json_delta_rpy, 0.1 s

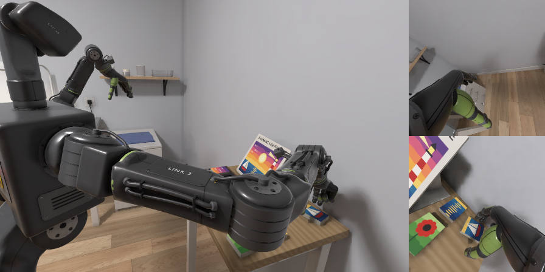R 528 -562 47, 0 1 -100, 95 -31 -1, 75, tips 15 2 125, 24 91 126, 7 91 125, -10 40 66, -22 40 59. L 476 348 306, 0 0 -100, -100 0 0, 96, tips 15 12 123, 21 -106 124, 4 -106 125, -13 -107 122, -28 -104 102. Base. Camera -131 -610 447, 78 55 -30, 59 -81 3

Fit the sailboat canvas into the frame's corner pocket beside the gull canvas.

{"right": {"position": {"x": 1.8, "y": -1.7, "z": -0.5}}}
